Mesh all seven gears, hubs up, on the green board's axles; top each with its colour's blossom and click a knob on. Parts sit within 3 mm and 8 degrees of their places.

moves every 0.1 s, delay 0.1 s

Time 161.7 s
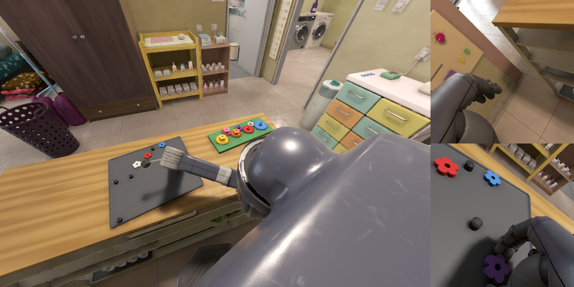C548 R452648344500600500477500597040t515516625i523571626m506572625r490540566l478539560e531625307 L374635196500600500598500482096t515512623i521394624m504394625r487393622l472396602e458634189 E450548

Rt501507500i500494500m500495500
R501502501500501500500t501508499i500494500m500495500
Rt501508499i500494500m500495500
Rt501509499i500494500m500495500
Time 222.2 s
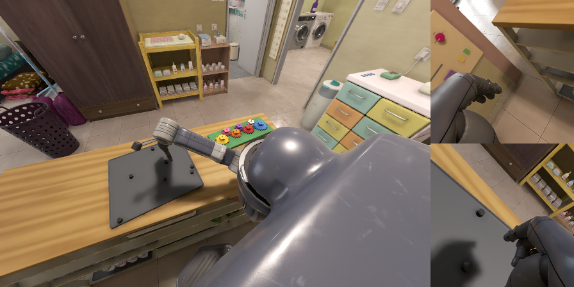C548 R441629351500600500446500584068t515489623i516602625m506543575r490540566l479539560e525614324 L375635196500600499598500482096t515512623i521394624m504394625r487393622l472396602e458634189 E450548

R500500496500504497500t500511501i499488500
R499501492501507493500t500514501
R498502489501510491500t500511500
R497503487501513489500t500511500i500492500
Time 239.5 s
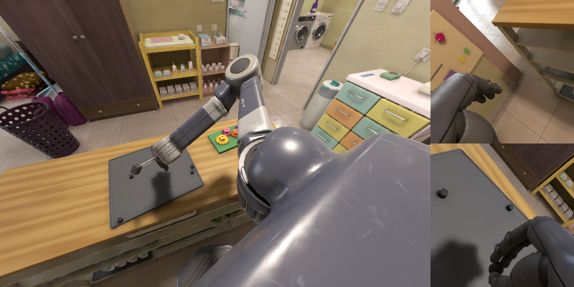C548 R444632335500600500438500578010t515532624i524557625m507559625r490542556l478541551e522543347 L375636196500600500598500482096t515512623i521394624m504394625r487393622l472396602e458634190 E450548

R537497541500511500500e548510495
R539497538500510500500e544502491
R540496536500509500500e540495488
R542497534501508500500e536490485
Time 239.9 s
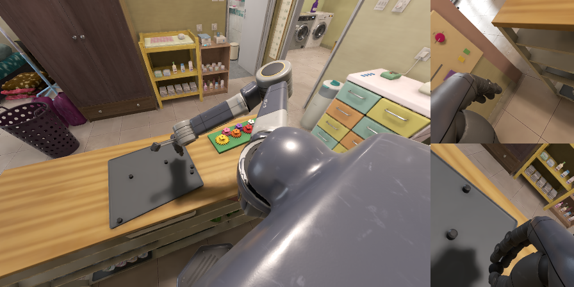C548 R459630353500600500451500587010t515532624i524557625m507559625r490543556l478542551e543545344 L374635196500600499598500482096t515512623i521394624m504394625r487393622l472396602e458634189 E450548

R543497533501508500500e533489484
R544496531500508500500e531490482
R545496530500507500500e529490481
R545497529500507500500e531498480
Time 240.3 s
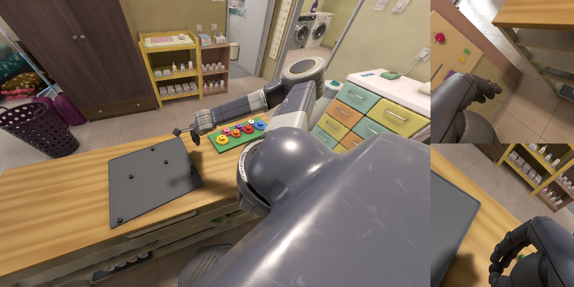C548 R478629368500600500462500593010t515532624i524557625m507559625r490543556l478542551e558541337 L374635196500600499598500482096t515512623i521394624m504394625r487393622l472396602e458634189 E450548

R546497529500507500500t502509498e530506480
R546498527500507500500
R542503524501508499500
R536510521501507499500
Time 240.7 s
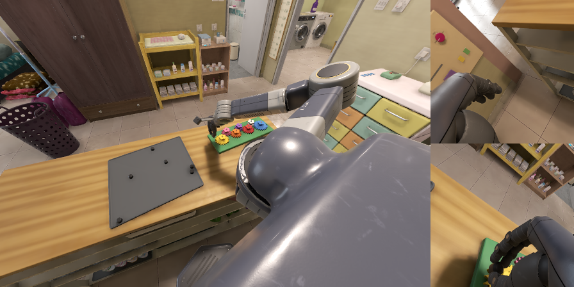C548 R498628381500600500472500596011t516532625i524557625m507559625r490543556l478542551e571541328 L374635196500600499598500482096t515512623i521394624m504394625r487393622l472396602e458634189 E450548

R521514512500504500500e505509498
R508514503e500508502
R500508499
hold
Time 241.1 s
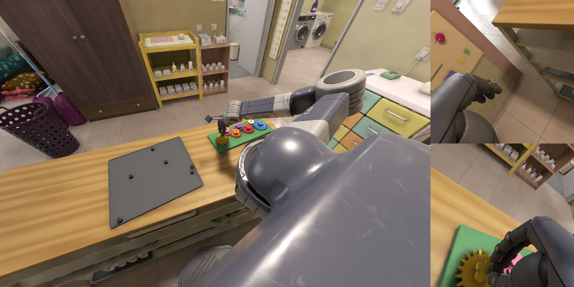C548 R508633387500600500479500598011t516532625i524557626m507559625r490543556l478542551e574544326 L374635196500600499598500482096t515512623i521394624m504394625r487393622l472396602e458634189 E450548

hold
hold
Rt501510497m500497499
hold
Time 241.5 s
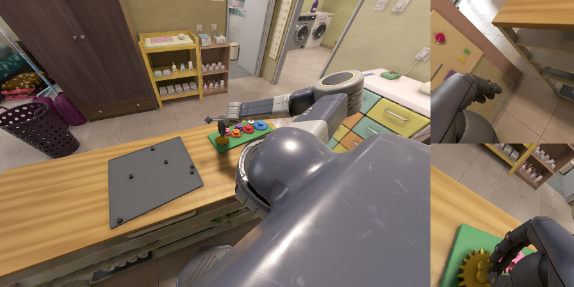C548 R507634387500600500479500598011t516532625i524557626m507559625r490543556l478542551e574545326 L374635196500600499598500482096t515512623i521394624m504394625r487393622l472396602e458634189 E450548

R501500500
R501501500
R501503500
R500504500
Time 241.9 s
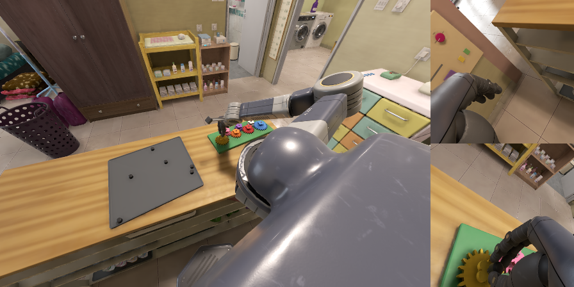C548 R508635387500600500479500598010t516533624i524557626m507559625r490543556l478542551e574545326 L374635196500600499598500482096t515512623i521394624m504394625r487393622l472396602e458634189 E450548

R500504499
R501504499
R501504499
hold
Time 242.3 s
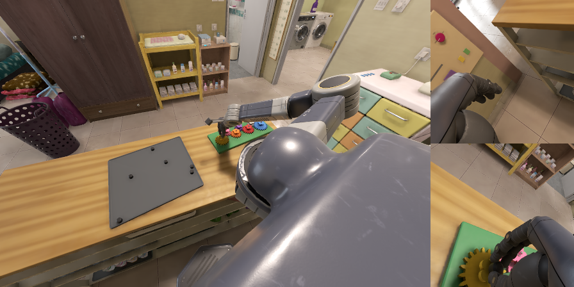C548 R508637387500600500479500598010t516533624i524557626m507559625r490543556l478542551e574547327 L374635196500600499598500482096t515512623i521394624m504394625r487393622l472396602e458634189 E450548

hold
hold
R500501499t501514496i498493498m499494498r500500501
R500503499t501519493i498490496m499492496
R501505498
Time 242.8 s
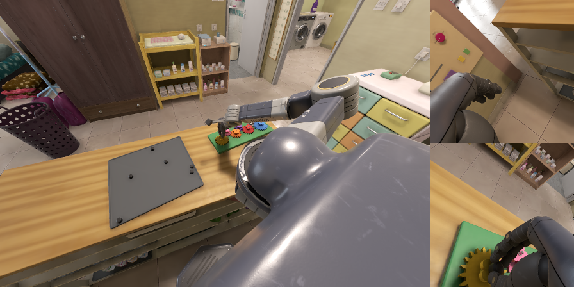C548 R508637387500600500479500598010t516533624i524557626m507559625r490543556l478542551e574548327 L374635196500600499598500482096t515512623i521394624m504394625r487393622l472396602e458634189 E450548

R501506498t502520493r500500499
Ri497491497m500492497
hold
hold
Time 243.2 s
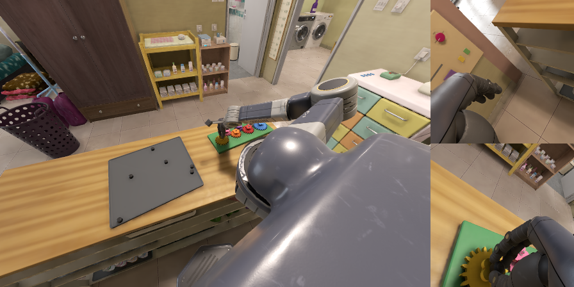C548 R508638388500600501479499598008t515534624i525556625m506558624r490543556l478541551e574549328 L374635196500600500598500482096t515512623i521394624m504394625r487393622l472396602e458634189 E450548

R501506499t503524491i497488495m499489496
R501508499t503525490i497487495m499488495
R501509498
hold
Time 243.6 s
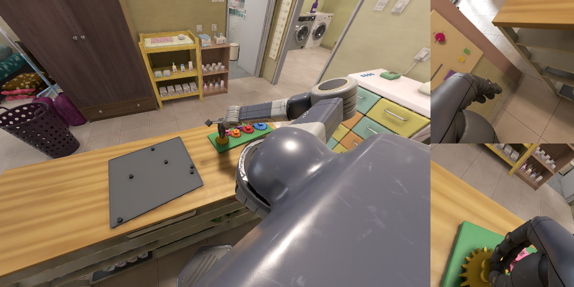C548 R507638388500600501479499598008t515534624i524556625m505558625r490543556l478541551e574549328 L374635196500600500598500482096t515512623i521394624m504394625r487393622l472396602e458634190 E450548

hold
R501504499t502519493i498490496m500492496
R501501499t501507498i499497499m500497499
R501500499t500499500i500501500m500501500
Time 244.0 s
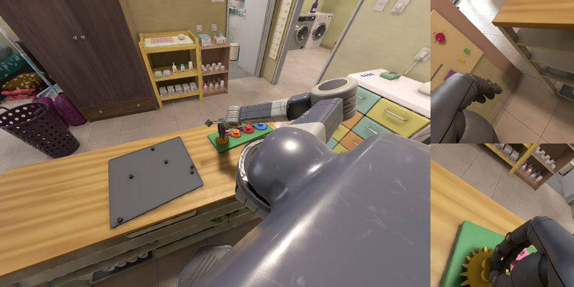C548 R507638387500600500479500598008t515534624i524556625m505558625r490543556l478541551e574549328 L374635196500600500598500482096t515512623i521394624m504394625r487393622l472396602e458634189 E450548

Rt500498500i500502500m500502500
R501501498t500497500i500503500m500503500
Rt500496500i500504500m500504500
Ri500508500m500504500r500498502l500499501
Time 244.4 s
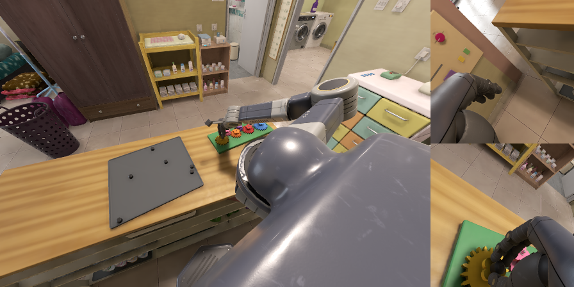C548 R508638387500600500479500598015t515531624i524559626m505561625r490543556l478541551e574549327 L374635196500600499598500482096t515512623i521394624m504394625r487393622l472396602e458634189 E450548

R501497499t500493500i499513499m500508500r500499504l500499503
R499492498t500495500i500509499m501507500r500498507l501497504
R493479496500499500500i500504500l501499505e497481499
R486469491500498500500r500500504e494473499
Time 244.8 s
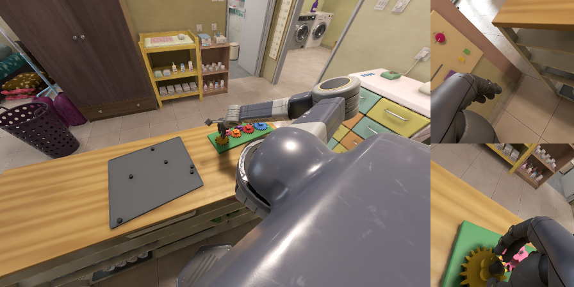C548 R507636386500600500479500598031t515524624i524571625m506569625r490541561l479539555e574548326 L374635196500600499598500482096t515512623i521394624m504394625r487393622l472396602e458634189 E450548

R472475483500495500500r500500502l500500503e489484505
R460488476500493500500r500500502e485496512
R454497474500492500500l500500502e480504518
R453500474500492500500r500500502e477507520
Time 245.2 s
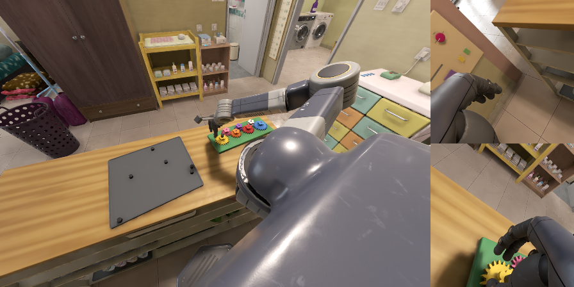C548 R494627379500600500471500596032t515524624i524570625m506570625r490541565l479539558e570541329 L374635196500600499598500482096t515512623i521394624m504394625r487393622l472396602e458634189 E450548

R454501473500491500500r500499501e474508520
R455501471500491500500e472508519
R456501469500492500500e469508519
R457501468500492500500e467508518
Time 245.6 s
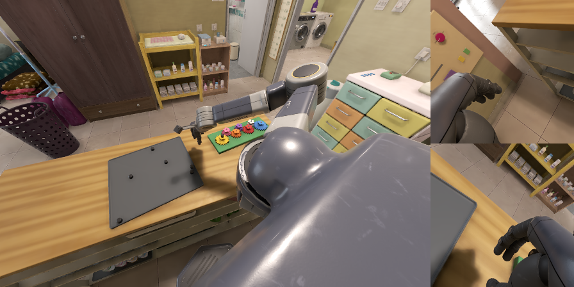C548 R474628367500600500459500591032t515523624i524570625m506570625r490540566l478539559e559544337 L374635196500600499598500482096t515512623i521394624m504394625r487393622l472396602e458634189 E450548

R458501467500491501500e466508516 Le499501499
R459501466500491501500e464509513
R461501464500492500500e461509512
R462501463500492500500e459509510
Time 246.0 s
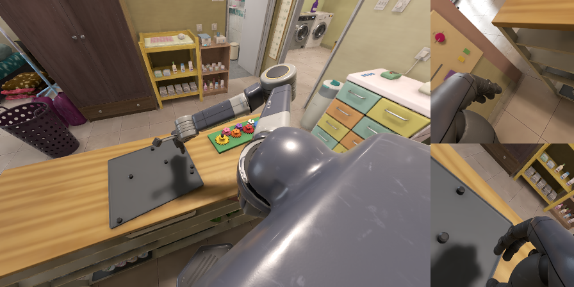C548 R455629353500600500448500585032t515523624i524570625m506570625r490540566l478539559e544548344 L374635196500600499598500482096t515512623i521394624m504394625r487393622l472396602e458634189 E450548

R463501462500491500500e458509507
R465501460500491500500e459508505
R466501458500492501500e457508502
R467501458500492501500e456508499
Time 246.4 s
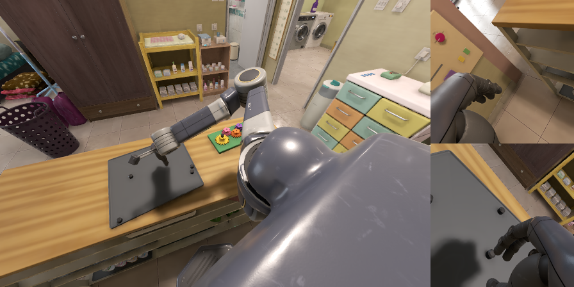C548 R439629336500600500437500578032t515523624i524570625m506570625r490540566l478539559e526551348 L375635196500600499598500482096t515512623i521394624m504394625r487393622l472396602e458634189 E450548

R469501457500492500500e455507496
R471501456500492500500e456508493
R473501455500491500500e459509491
R474501454500491500500e459508488
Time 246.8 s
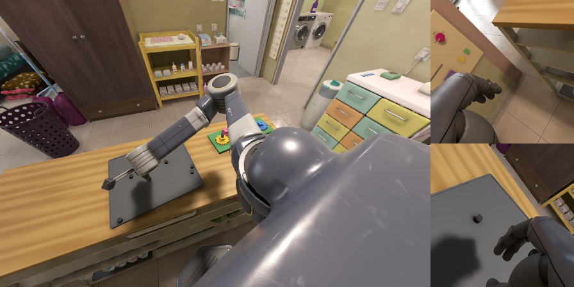C548 R425630317500600500428500569032t515523624i524570625m506570625r490540566l478539559e506555346 L375635195500600499598500482096t515512623i521394624m504394625r487393622l472396602e458634189 E450548

R475501453500492500500e457507484
R475502453500492501500e459507481 Le500499500
R476503453500492501500e461508479
R478505455500492500500e464509477
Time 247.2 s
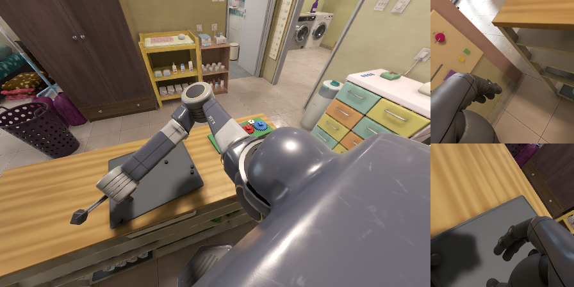C548 R414631297500600500420500559032t515523624i524570625m506570625r490540566l478539559e488558339 L375636196500600499598500482096t515512623i521394624m504394625r487393622l472396602e458634190 E450548

R482515463500494500500e470513478
R487525473500495500500e479517482 Le499500499
R494524487e489515490
R499517496
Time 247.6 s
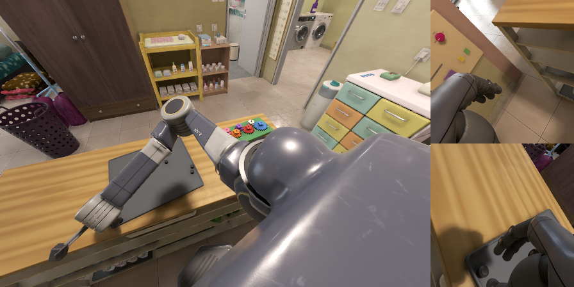C548 R407639282501600500415501552032t515523624i524570625m506570625r490540566l478539559e474563330 L375636196500600500598500482096t515512623i521394624m504394625r487393622l472396602e458634190 E450548

R501508500
hold
hold
hold
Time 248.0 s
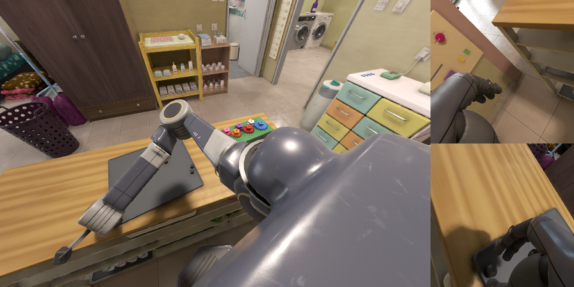C548 R406642282500600500415500552032t515523624i524570625m506570625r490540566l478539559e473566329 L375635196500600500598500482096t515512623i521394624m504394625r487393622l472396602e458634189 E450548

R502504501t500503500i500495500m500497500
R502509501t500504500m500496500
R502512501i500495500
R502511501t500503501i500494500m500496501
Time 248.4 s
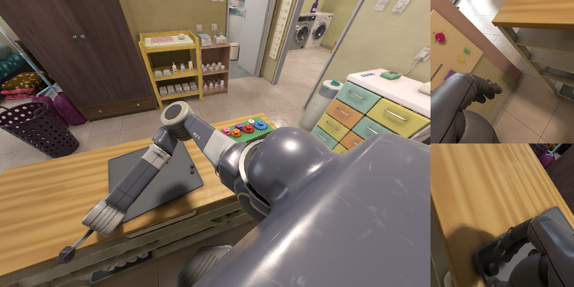C548 R407645282501600500415500552025t515526624i524566626m506567625r490540566l478539559e473567329 L375635196500600500598500482096t515512623i521394624m504394625r487393622l472396602e458634189 E450548

R501506500t500503500i500495500m500496500
Rt500504500i500494500m500495500
Rt500505500i500494500m500495500
Ri500494500m500495500
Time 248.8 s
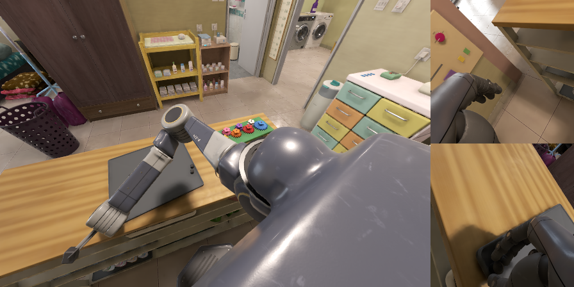C548 R407647282500600500415500552016t515530624i524560626m506562625r490540566l478539559e473569328 L375635196500600500598500482096t515512623i521394624m504394625r487393622l472396602e458634189 E450548

Rt500499500i500494500m500495500
Rt500503499i500498499m500499499
Rt500508498i499497499m500498499r500500499
R502500500t501512497i499497498m500497498r500500497l501500497
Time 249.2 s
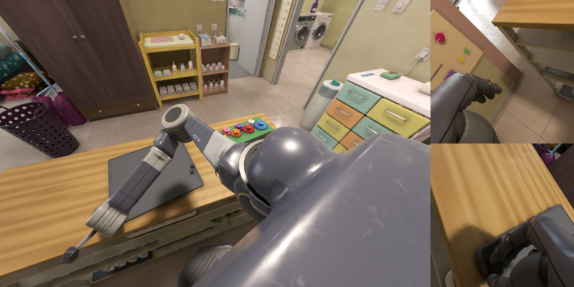C548 R407647282500600500415500552012t515530625i524555626m506559625r490540566l478539559e473569328 L375635196500600500598500482096t515512623i521394624m504394625r487393622l472396602e458634189 E450548

hold
Ri499495498m500495498r500500497
Rr500500497l501500498
Rl500500498
Rr500500497l500500498
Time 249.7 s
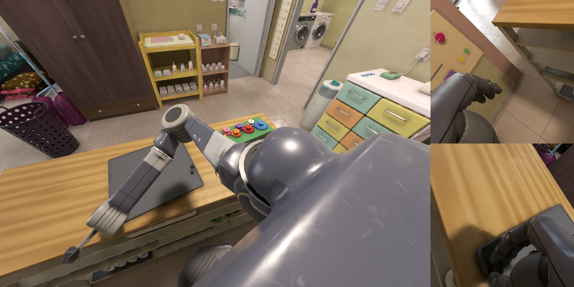C548 R407647282500600500415500552010t515532624i524556625m507559625r490540562l479539556e473569329 L375635196500600500598500482096t515512623i521394624m504394625r487393622l472396602e458634189 E450548

Rr500500497l500500498
hold
R501500501r500501498l500501498
hold
hold
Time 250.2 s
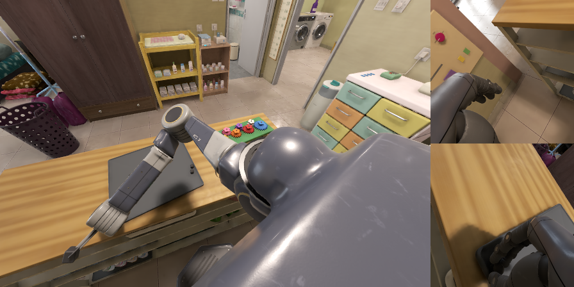C548 R407647283500600500415500552010t515532624i524555625m507559625r491540558l479540553e474569329 L375635196500600500598500482096t515512623i521394624m504394625r487393622l472396602e458634189 E450548

Rr499501499l500501499
hold
R501496500
R501490500r500501499l500501499e500493501
R502478502e502484504
R503465505e507478509
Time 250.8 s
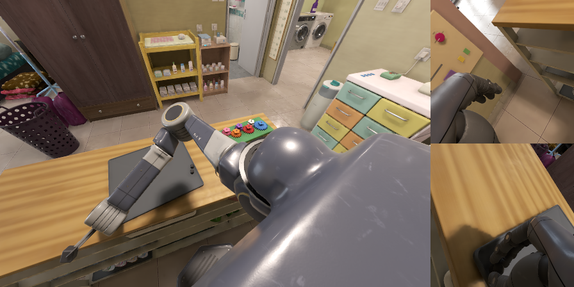C548 R407645283501600500415500552010t515532624i524555625m507559625r490542556l478542551e474568329 L375635196500600500598500482096t515512623i521394624m504394625r487393622l472396602e458634189 E450548

R509464515500502501500e515479514
R517474531500505500500e526482521
R523486543499508500500e535488523
R524493547499508500500e538492522
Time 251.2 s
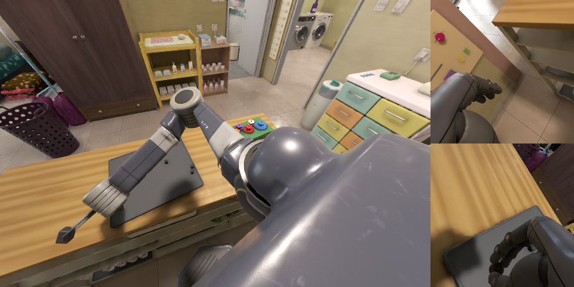C548 R412632293500600500417500556010t515532624i524555625m507559625r490542556l478542551e480560335 L375635196500600500598500482096t515512623i521394624m504394625r487393622l472396602e458634190 E450548

R525497547500508500500e540492520
R526498547501508500500e542493518
R527499546500508500500e542494514
R528498546500508499500e542493511
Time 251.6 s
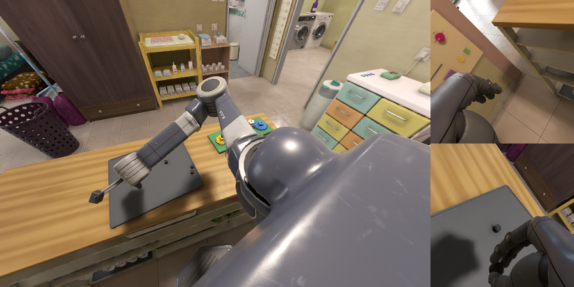C548 R423630313500600500425500566010t515532624i524555625m507559625r490542556l478542551e498556344 L375635196500600500598500482096t515512623i521394624m504394625r487393622l472396602e458634189 E450548

R530498545500508499500e542493508
R531498543500508500500e542493505
R532498543501508500500e543493503
R533498542501509500500e541493500
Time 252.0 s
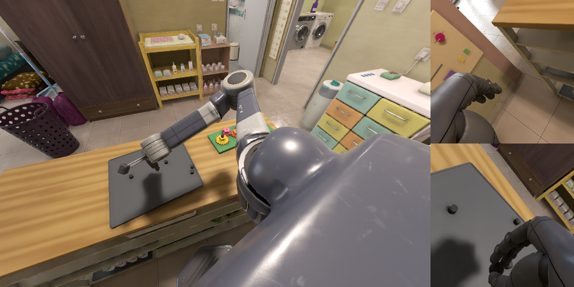C548 R435630333500600500434500575010t515532624i524555625m507559625r490542556l478542551e517553348 L375635195500600499598500482096t515512623i521394624m504394625r487393622l472396602e458634189 E450548

R534498540500509500500e539492497
R535498539500508500500e540492495
R536497539501508500500e539492493
R538498538500508500500e536492490
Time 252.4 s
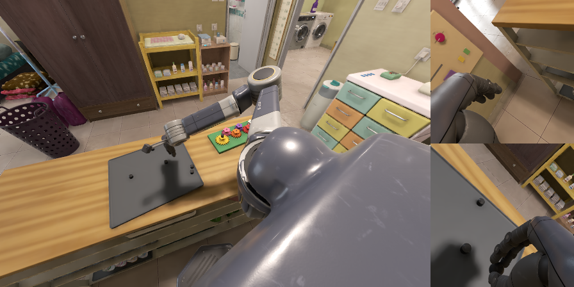C548 R450629351500600500444500583010t515532624i524555625m507559625r490542556l478542551e535550346 L375635196500600500598500482096t515512623i521394624m504394625r487393622l472396602e458634189 E450548

R539498536500508500500e534492489 Le499501497
R540497535500508500500e533493487
R541497534501508500500e529494487
R542498532501508500500e527494486
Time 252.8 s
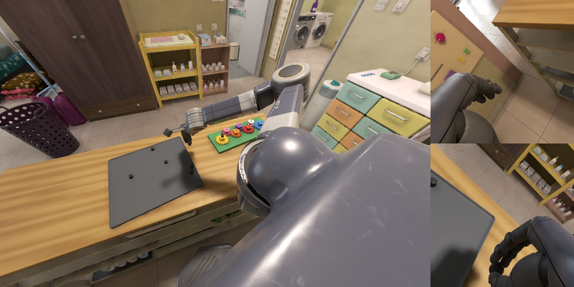C548 R467628367500600500454500589010t515532624i524555625m507559625r490542556l478542551e551546341 L374635196500600499598500482096t515512623i521394624m504394625r487393622l472396602e458634188 E450548

R543498532500508500500e525493485
R543498531500508500500e523494485
R543497530500508500500e520495486
R543498530500508500500e517496487
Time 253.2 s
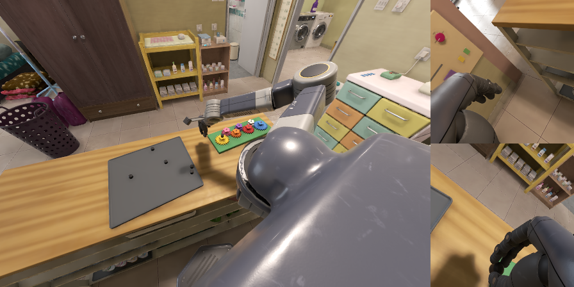C548 R486628382500600500466500594010t515532624i524555625m507559625r490542556l478542551e562543335 L374635196500600499598500482096t515512623i521394624m504394625r487393622l472396602e458634189 E450548

R544498530500508500500e515497488
R544497530501508500500e513498489
R542501528501508499500e510501492
R537508525500507499500e507507496
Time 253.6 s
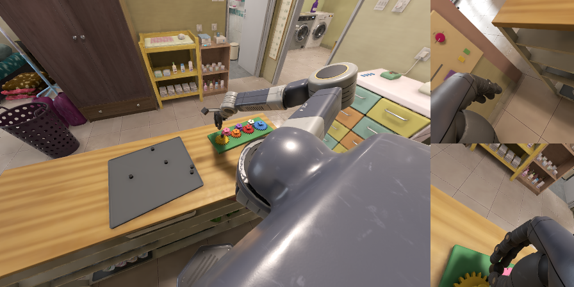C548 R505627395500600500477500597010t515532624i524555625m507559625r490542556l478542551e569542329 L374635196500600499598500482096t515512623i521394624m504394625r487393622l472396602e458634189 E450548

R526513518500505500500e504512500
R512515508e501511502
R503511501
hold
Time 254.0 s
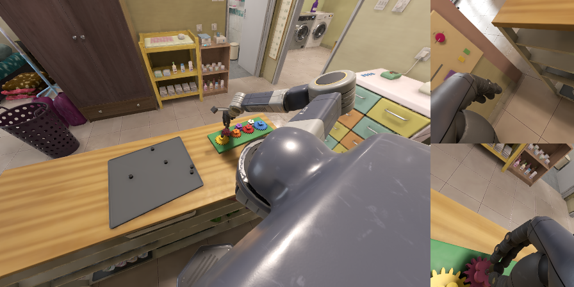C548 R514633402500600500483500599010t515532624i524555625m507559625r490542556l478542551e571546328 L374635196500600499598500482096t515512623i521394624m504394625r487393622l472396602e457634189 E450548

hold
R500499498
hold
R500500498
R499501498
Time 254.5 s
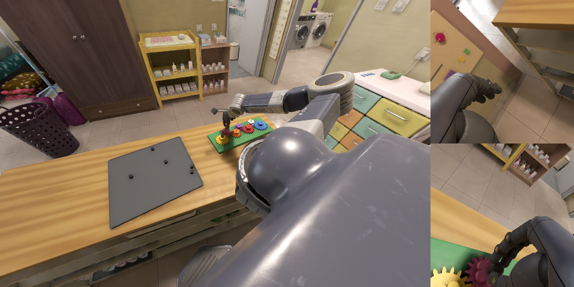C548 R514634402500600500483500599010t515532624i524555625m507559625r490542556l478542551e571546329 L374635196500600499598500482096t515512623i521394624m504394625r487393622l472396602e457634189 E450548

R499502498
R500503499
R500504499
R500505499
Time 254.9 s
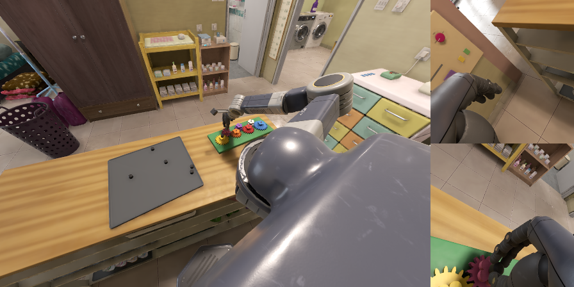C548 R514635402500600500483500599010t515532624i524555625m507559625r490542556l478542551e571547329 L374635196500600499598500482096t515512623i521394624m504394625r487393622l472396602e458634189 E450548

R500503499
hold
hold
hold
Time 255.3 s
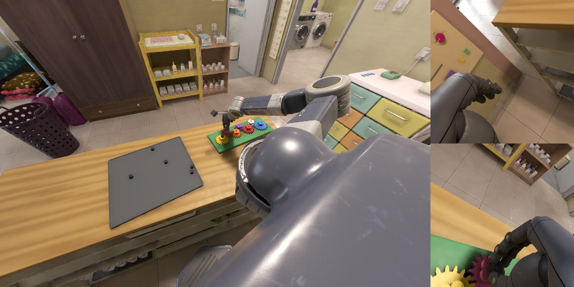C548 R514637402500600500483500599010t515532624i524555625m507559625r490542556l478542551e571549329 L374635196500600499598500482096t515512623i521394624m504394625r487393622l472396602e457634189 E450548

hold
R500499498
hold
hold
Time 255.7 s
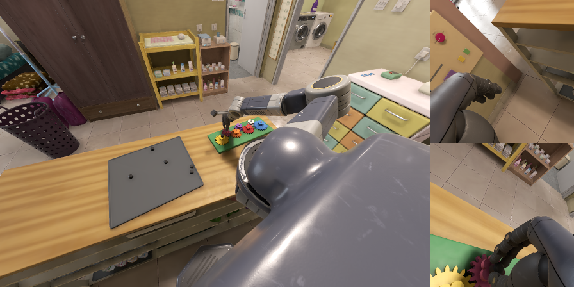C548 R514637402500600500483500599010t515532624i524556625m507559625r490542556l478542551e571549329 L374635196500600499598500482096t515512623i521394624m504394625r487393622l472396602e458634189 E450548

R500501497t502512497i498495498m499493497r500501500l500500501
R500503497t503519494i498491497m499490495r500501501l501499501
R500505497t504525490i497488495m499487493
R500506497i497487495
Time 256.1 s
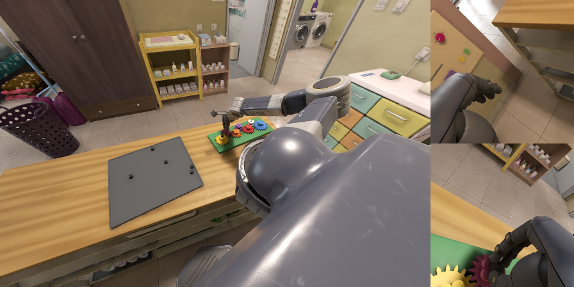C548 R514637402500600500483500599008t516534624i524555625m506559625r490543557l478541552e571549329 L374635196500600499598500482096t515512623i521394624m504394625r487393622l472396602e458634189 E450548

R500508497t503524491m499487494r500500499l500500499
R500509497t502523491l500501499
R500509497
hold
